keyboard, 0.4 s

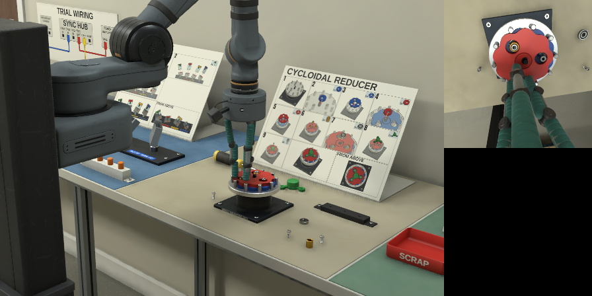R 54 561 1483, 0 100 0, 99 0 -14, 22. Base. Camera 655, 0 32 95, 100 -1 0

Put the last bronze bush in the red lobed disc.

> d43 r15 s62 q11 z7
